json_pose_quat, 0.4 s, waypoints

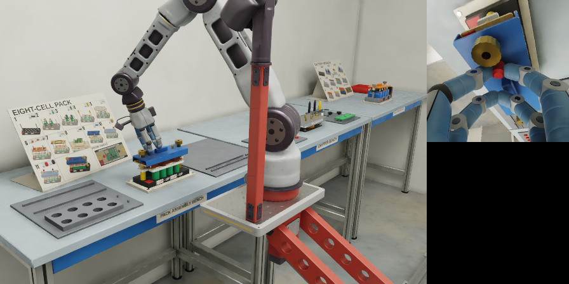R 693 100 994, -13 -32 -94, 94 -34 -1, 9, tips 19 -12 146, 18 13 146, -18 5 145, -18 -5 145. Base. Camera -374 989 1430, 64 -72 -29, -74 -67 1
{"arm": {"position": [0.693, 0.100, 0.994], "rotation": [0.096, 0.804, 0.567, -0.148], "gripper": 0.009, "thumb": [0.019, -0.012, 0.146], "index": [0.018, 0.013, 0.146], "middle": [-0.018, 0.005, 0.145], "ring": [-0.018, -0.005, 0.145]}, "base": [0.000, 0.000, 0.000]}

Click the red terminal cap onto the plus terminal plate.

{"arm": {"position": [0.692, 0.100, 0.986], "gripper": 0.000, "thumb": [0.019, 0.014, 0.131], "index": [0.018, -0.024, 0.123], "middle": [-0.018, -0.028, 0.121], "ring": [-0.018, 0.028, 0.121]}}
